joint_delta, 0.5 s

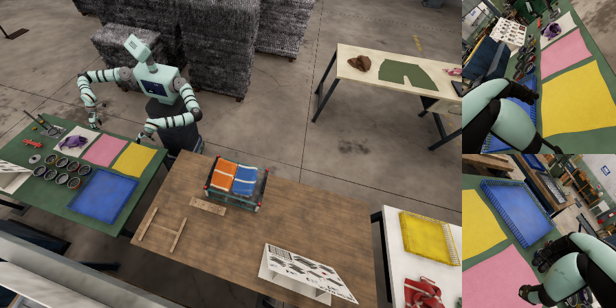R joints 59 82 -44 120 90 -78 67, 492 -272 1043, 0 0 -100, 98 19 0, 30, tips 13 18 104, 17 61 105, 3 61 105. L joints 75 61 -55 98 120 -75 8, 515 130 1051, -4 -1 -100, -43 90 1, 81, tips 13 10 103, 17 -89 104, 4 -90 105. Torso joints 266. Base. Camera 1098 887 2125, -52 -13 -85, -28 96 2

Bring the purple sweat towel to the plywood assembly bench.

R500500500501500500501501t500500500i500501500m500500500 L500501500501500500500500t500500500i500500500m500500500 B537345500
